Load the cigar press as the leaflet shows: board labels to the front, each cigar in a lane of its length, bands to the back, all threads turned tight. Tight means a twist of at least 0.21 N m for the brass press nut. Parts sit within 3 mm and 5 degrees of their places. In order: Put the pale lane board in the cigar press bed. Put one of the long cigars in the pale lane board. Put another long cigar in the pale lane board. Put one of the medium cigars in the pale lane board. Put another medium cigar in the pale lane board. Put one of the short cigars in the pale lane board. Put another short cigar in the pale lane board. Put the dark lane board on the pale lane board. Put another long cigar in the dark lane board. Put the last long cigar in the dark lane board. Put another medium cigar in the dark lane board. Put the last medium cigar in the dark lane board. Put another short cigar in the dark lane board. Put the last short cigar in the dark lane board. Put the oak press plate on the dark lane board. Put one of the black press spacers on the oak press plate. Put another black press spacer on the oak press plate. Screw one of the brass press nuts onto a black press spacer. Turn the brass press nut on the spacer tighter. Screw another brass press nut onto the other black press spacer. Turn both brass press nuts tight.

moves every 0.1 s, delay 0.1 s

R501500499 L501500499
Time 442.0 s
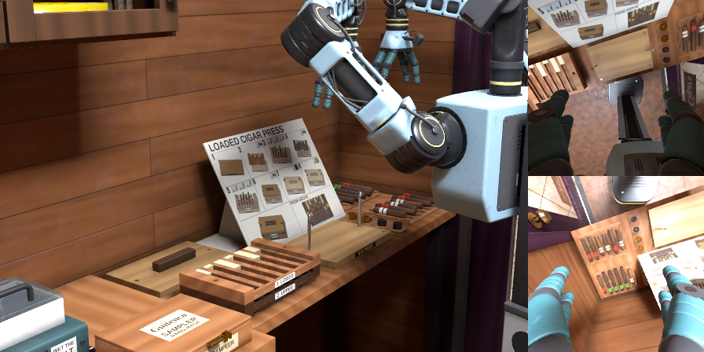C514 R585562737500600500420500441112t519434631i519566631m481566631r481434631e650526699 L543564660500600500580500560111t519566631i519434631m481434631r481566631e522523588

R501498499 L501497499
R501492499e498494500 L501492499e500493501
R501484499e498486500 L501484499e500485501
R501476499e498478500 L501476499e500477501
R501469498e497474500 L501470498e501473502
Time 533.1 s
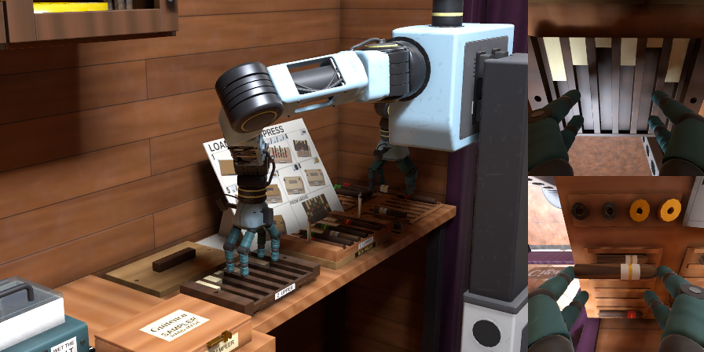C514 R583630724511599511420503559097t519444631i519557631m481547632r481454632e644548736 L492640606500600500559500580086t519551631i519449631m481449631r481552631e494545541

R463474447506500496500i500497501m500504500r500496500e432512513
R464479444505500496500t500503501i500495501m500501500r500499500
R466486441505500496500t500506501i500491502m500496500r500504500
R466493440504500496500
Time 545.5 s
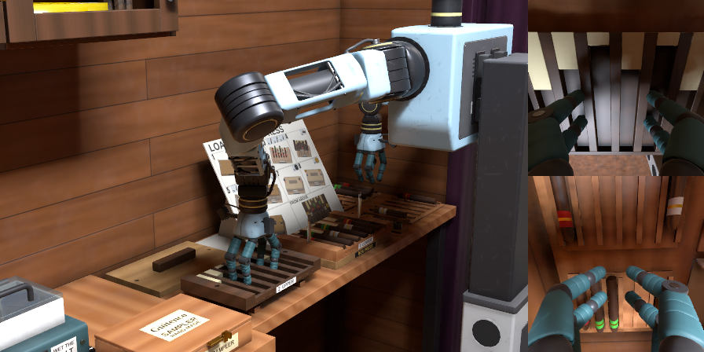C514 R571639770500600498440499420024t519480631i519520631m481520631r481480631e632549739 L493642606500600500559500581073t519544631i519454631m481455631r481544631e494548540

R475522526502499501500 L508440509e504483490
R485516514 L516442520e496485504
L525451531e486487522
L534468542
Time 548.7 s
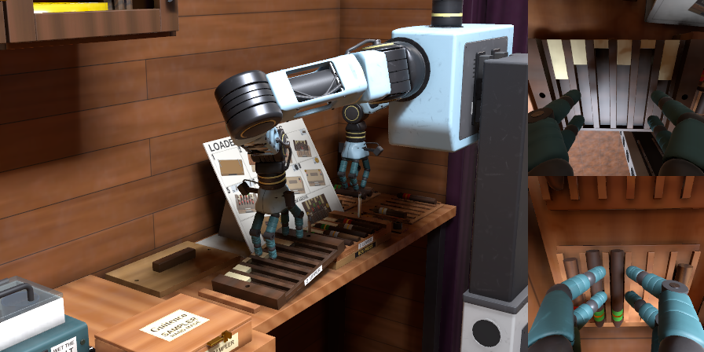C514 R564645777500600500440500420024t519480631i519520631m481520631r481480631e621554739 L506636618511598514558482580085t519551631i519449631m481449631r481551631e494548542

hold
L501501499
hold
hold
L502510501e496502508
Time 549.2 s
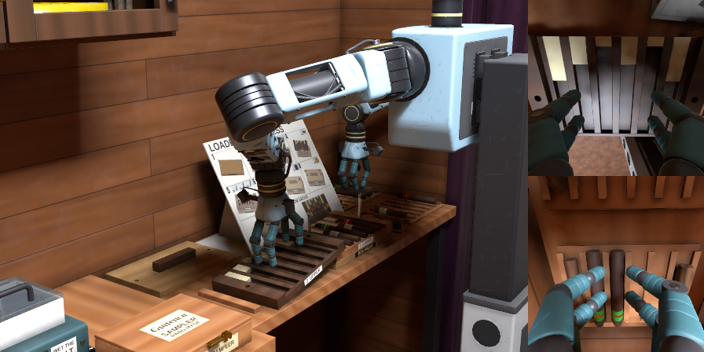C514 R564645777500600500440500420024t519480631i519520631m481520631r481480631e621554739 L506638618511598514557482580085t519551631i519449631m481449631r481551631e494549542

L503521503501500500500e494505512
L503525503
L502523503
L502514501
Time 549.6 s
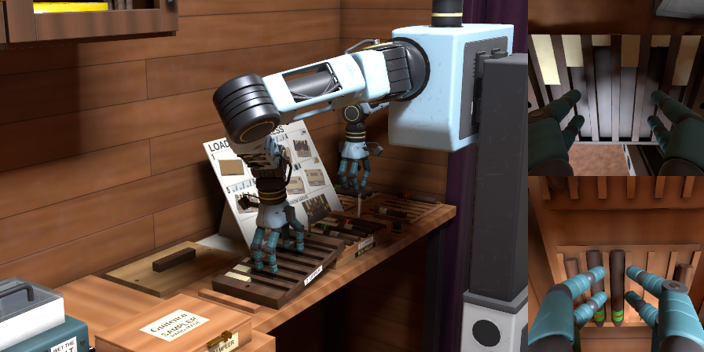C514 R564645777500600500440500420024t519480631i519520631m481520631r481480631e621554739 L507644619511598515557482580085t519551631i519449631m481449631r481551631e492551546

hold
hold
L501501499
hold
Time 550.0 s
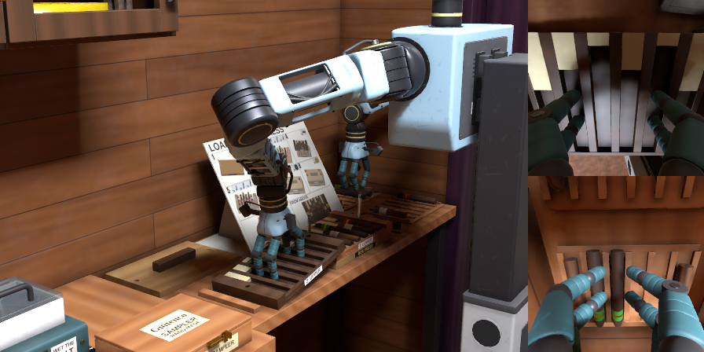C514 R564645777500600500440500420024t519480631i519520631m481520631r481480631e621554739 L507646619511598515558482580086t519551631i519449631m481449631r481551631e492552546

hold
Lt500495500i500505500m500505500r500495500
hold
Lt500495500m500506500
Lt500494500i500505500m500501500r500495500
Lt500494500i500505500r500494500
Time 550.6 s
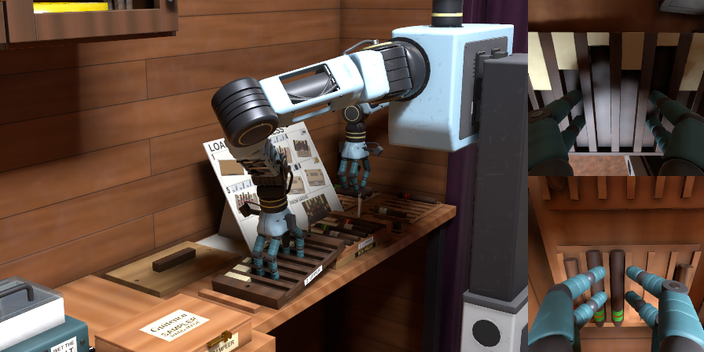C514 R565645777500600500440500420024t519480631i519520631m481520631r481480631e621554739 L507646619511598515557482580077t519546631i519451631m481451631r481547631e492552547

Lt500499500i500506500
Li500501500r500494500
Lt500493501i500510501m500510501r500490501
Lt500479499i500530498m500531498r500470497
Lt500466494i500549489m500549489r500453488
L500501498t500463492i500554485m500554485r500448484
L500499498
L499497497t500465492i500553484m500553484
L499494497
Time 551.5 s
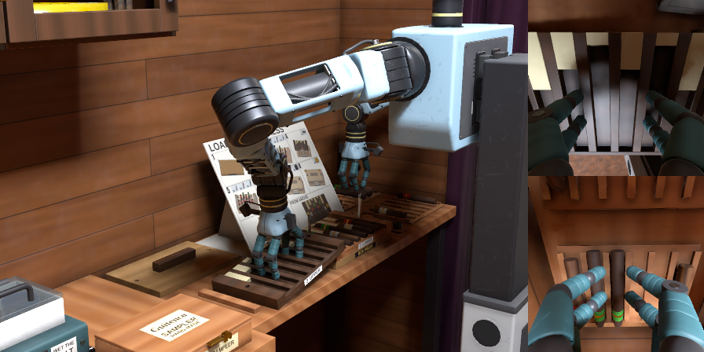C514 R565645777500600500440500420024t519480631i519520631m481520631r481480631e621554739 L507646619511598515558482580073t519543631i519453631m481454631r481543631e492552546

L499491497
L499490497
L500491497
L499493498
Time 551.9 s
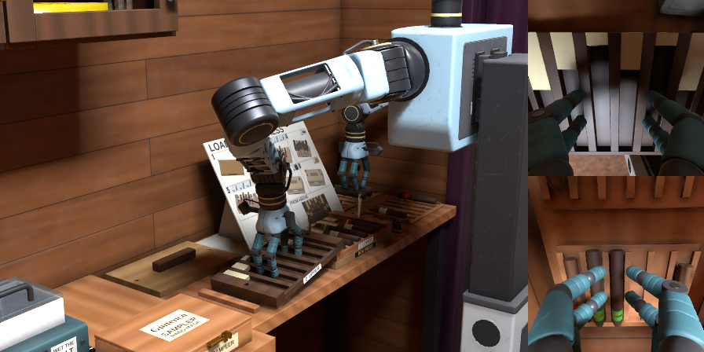C514 R564645777500600500440500420024t519480631i519520631m481520631r481480631e621554739 L506644618511598515557482580073t519543631i519453631m481453631r481543631e492550544

hold
L500497499
hold
hold
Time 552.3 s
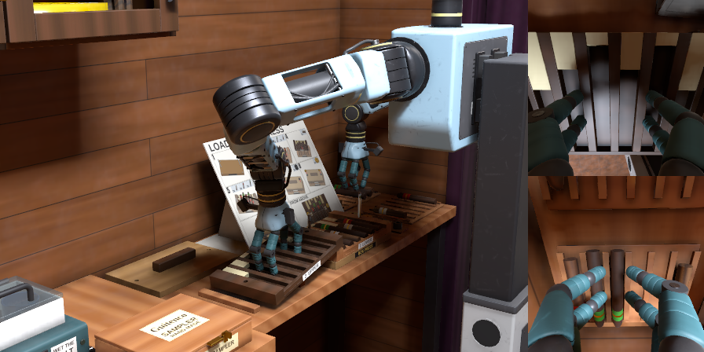C514 R564645777500600500440500420024t519480631i519520631m481520631r481480631e621554739 L506643618511598515557482580073t519543631i519453631m481453631r481543631e493550544

L499492498498500502500
L496485497496500504500
L494479496493500505500
L493478495492500506500
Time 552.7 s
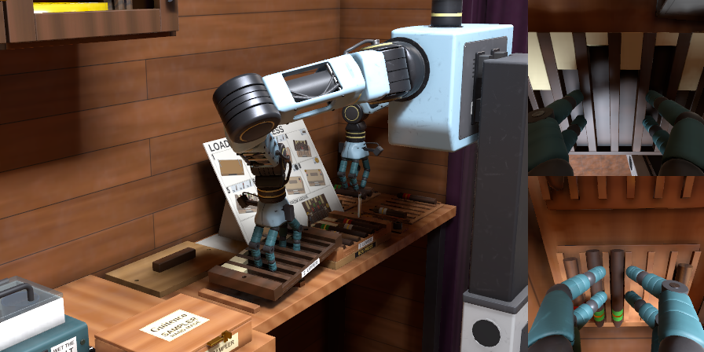C514 R564645777500600500440500420024t519480631i519520631m481520631r481480631e621554739 L505639617508599511558487580073t519543631i519453631m481453631r481543631e493549544

L495483496
hold
hold
hold
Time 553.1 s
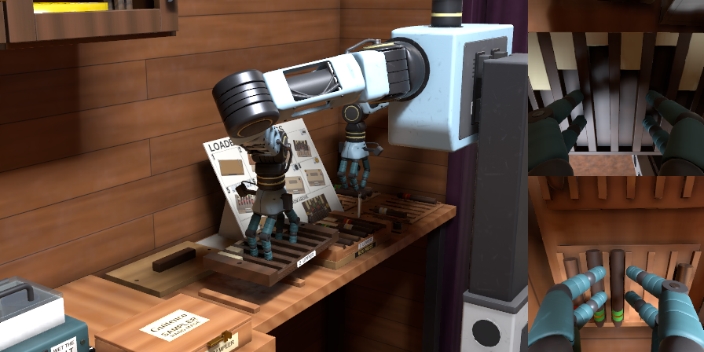C514 R564645777500600500440500420024t519480631i519520631m481520631r481480631e621554739 L503635616504600506558493581073t519543631i519453631m481453631r481543631e492548544

hold
L500492499499501501500
L498483499498501501500
L497470500497501502500
L497462503496501503500
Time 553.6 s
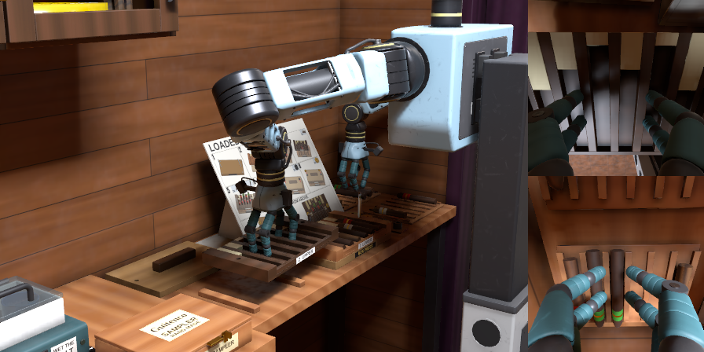C514 R564645777500600500440500420024t519480631i519520631m481520631r481480631e621554739 L503631616503600504559495581073t519543631i519453631m481453631r481543631e492546544

L505463514496500503500
L515469527497500503500e484490536
L526480538
L532490543
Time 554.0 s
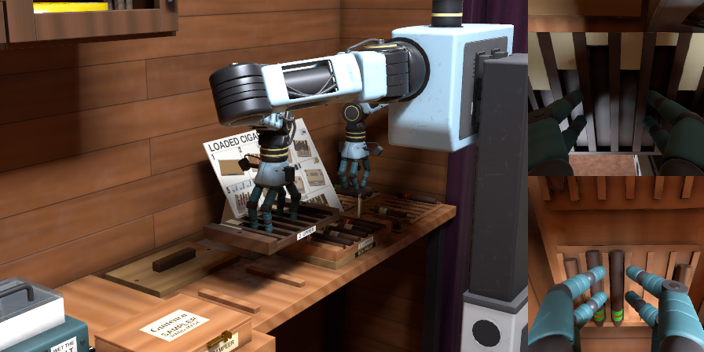C514 R564645777500600500440500420024t519480631i519520631m481520631r481480631e621554739 L506621623500600500559500581073t519543631i519453631m481453631r481543631e488543552

L536496544
L536498545
L537499545
L536499545
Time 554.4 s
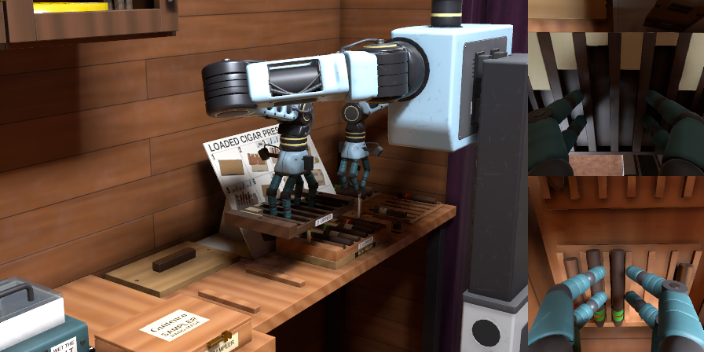C514 R564645777500600500440500420024t519480631i519520631m481520631r481480631e621554739 L517620639500600499559501581073t519543631i519453631m481453631r481543631e484545573

L536499545
L536499545
L536500546
L535500545e518506556
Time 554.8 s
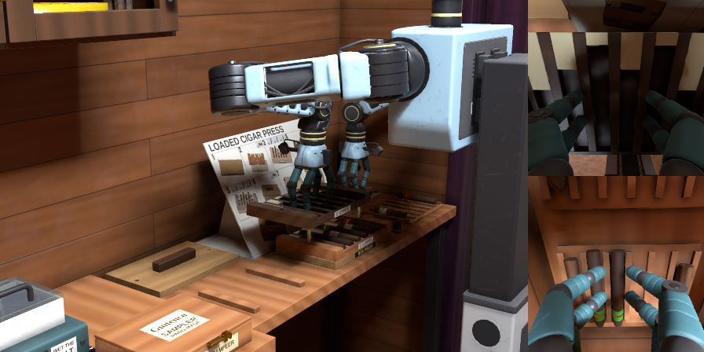C514 R564645777500600500440500420024t519480631i519520631m481520631r481480631e621554739 L528620654499600499559501581073t519543631i519453631m481453631r481543631e486548593

L535502544e521507552
L533503541e523507547
L528504535e522507539
L522504527e519505530
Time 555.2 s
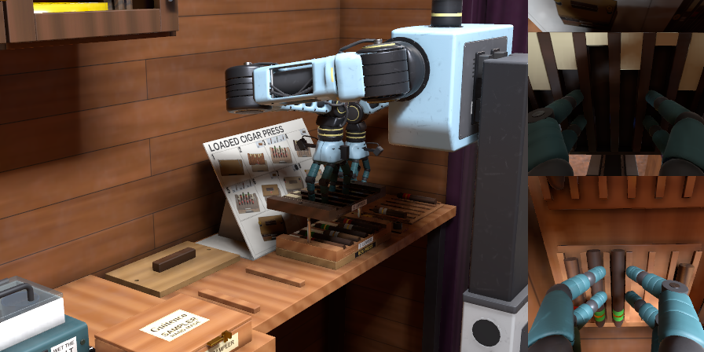C514 R565645777500600500440500420024t519480631i519520631m481520631r481480631e621554739 L539621669500600499559501581073t519543631i519453631m481454631r481543631e493551610

L513503516
hold
hold
hold
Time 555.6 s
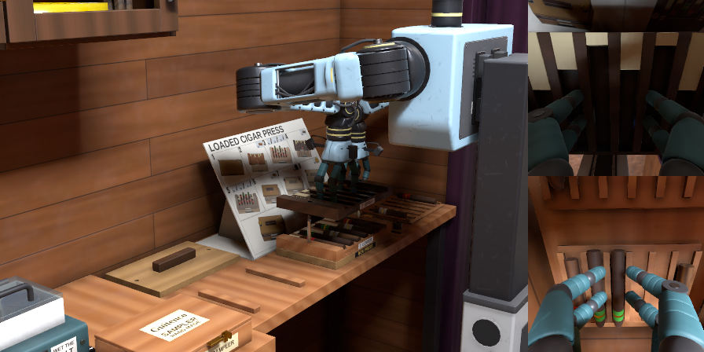C514 R565645777500600500440500420024t519480631i519520631m481520631r481480631e621554739 L542623673500600500559500581073t519543631i519453631m481453631r481543631e496552614

L500498498
hold
hold
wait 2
L499499497
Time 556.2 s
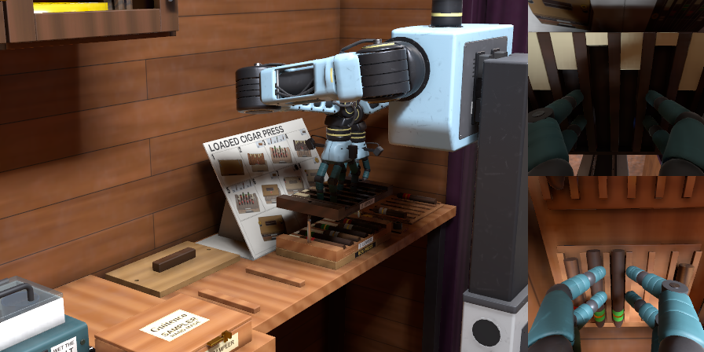C514 R565645777500600500440500420024t519480631i519520631m481520631r481480631e621554739 L542622673500600500559500581073t519543631i519453631m481453631r481543631e496551614

hold
hold
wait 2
L501499500499501499500
L501500501
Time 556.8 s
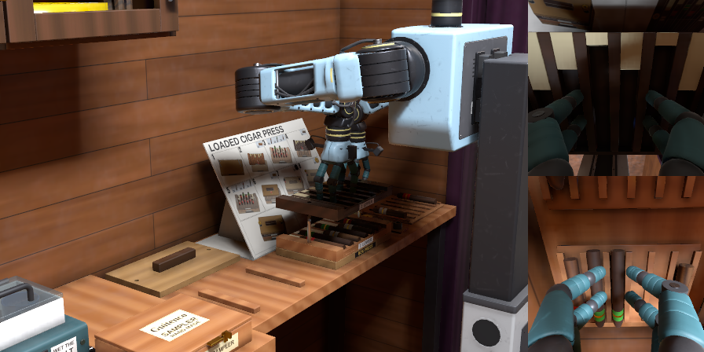C514 R565645777500600500440500420024t519480631i519520631m481520631r481480631e621554739 L542623673500600500559500580073t519543631i519453631m481453631r481543631e496552614

L501502501
L501504500
L501507498
L500508498
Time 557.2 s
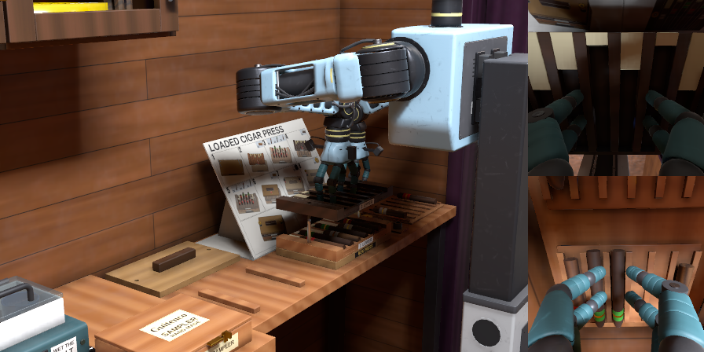C514 R565645777500600500440500420024t519480631i519520631m481520631r481480631e621554739 L542624673501600499560500580073t519543631i519453631m481453631r481543631e496552614

L500509498
L500508498
L501507498
L501505499
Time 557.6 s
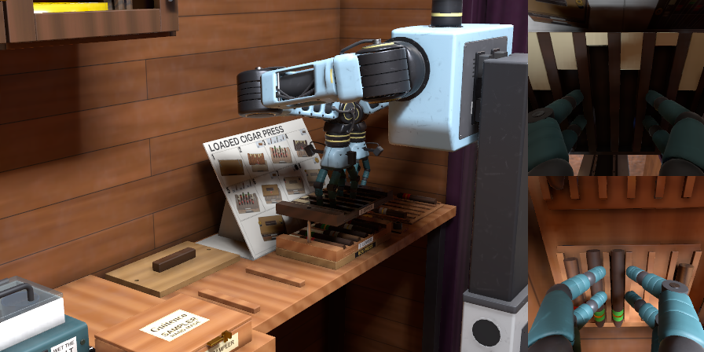C514 R564645777500600500440500420024t519480631i519520631m481520631r481480631e621554739 L542627673501600499560500580073t519543631i519453631m481453631r481543631e497554614

hold
hold
L500499498
hold
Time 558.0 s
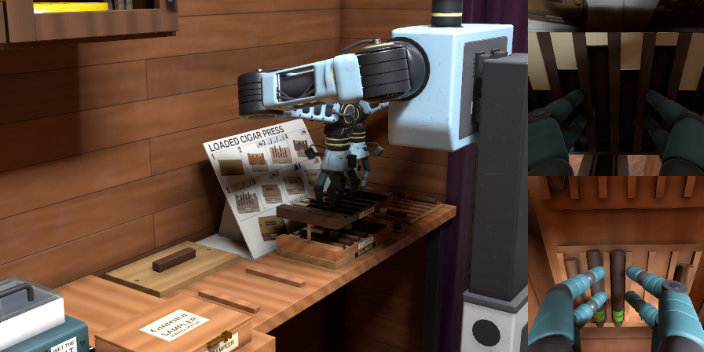C514 R565645777500600500440500420024t519480631i519520631m481520631r481480631e621554739 L542628673501600499560500580073t519543631i519453631m481453631r481543631e497554614

hold
L500510498
L500521498
L501528498
L501527499
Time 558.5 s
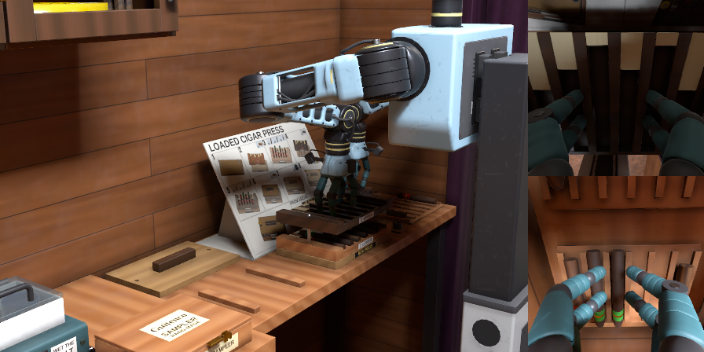C514 R565645777500600500440500420024t519480631i519520631m481520631r481480631e621554739 L542634673501600499560500580073t519543631i519453631m481453631r481543631e498557615

L500521498
L500516498
L500509498
hold
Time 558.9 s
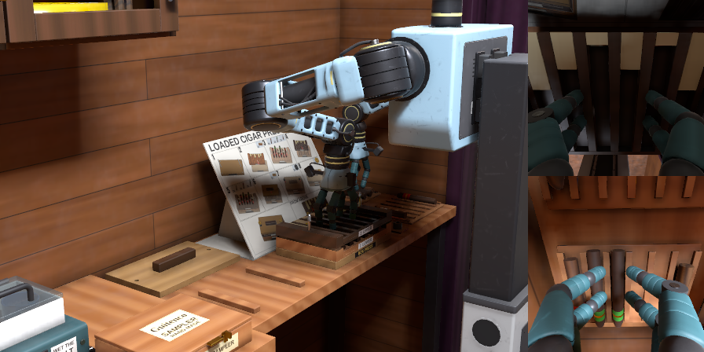C514 R564645777500600500440500420024t519480631i519520631m481520631r481480631e621554739 L542641673501600499560500580073t519543631i519453631m481453631r481543631e499560615

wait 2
Lt500482498i500529497m500529497r500473496
Lt500501500i500501500m500501500r500501500
L500500499t500502500i500498500m500498500r500502500
Lt500504500i500496500m500496500r500504500
Lt500507500i500494500m500494500r500506500
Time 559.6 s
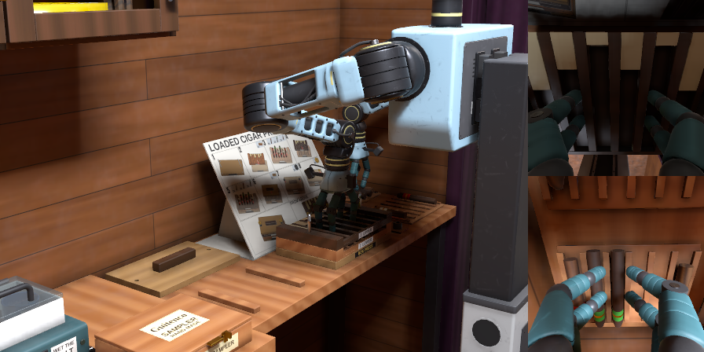C514 R565645777500600500440500420024t519480631i519520631m481520631r481480631e621554739 L542641673501600499560500580079t519546631i519450631m481450631r481546631e499560615

Lt500507500i500494500m500494500r500506500
Lt500504500i500497500m500499500r500506500
Lm500502500
Lt500500501r500502500
L500499498r500501500
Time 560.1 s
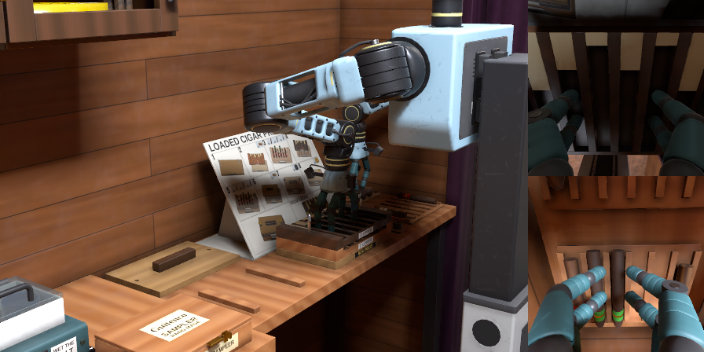C514 R564645777500600500440500420024t519480631i519520631m481520631r481480631e621554739 L542641673501600499560500580089t519552631i519446631m481448631r481552631e499560615

L500495497r500500499
L500490497t500499500i500503500r500499500
L499481497t500494500i500510501m500510501r500490501
L498470496t500487500i500521501m500521500r500480501
L492460488500498500500t500501500i500500499m500499500r500501500
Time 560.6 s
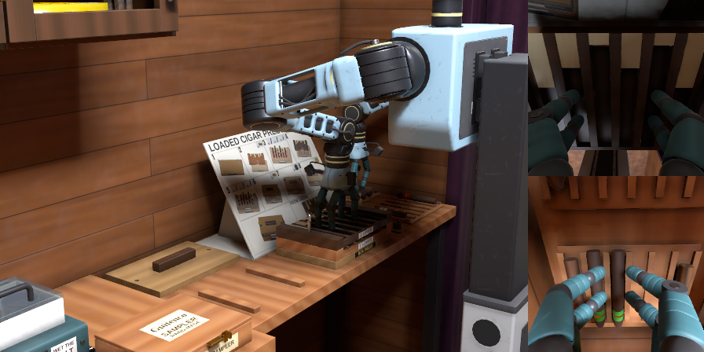C514 R565645777500600500440500420024t519480631i519520631m481520631r481480631e621554739 L542637673501600499560500580080t519548632i519451632m481453632r481547632e498558614

L481455474500495501500i500494499
L469461458500487501500
L459474446500477501500
L454487439500469500500
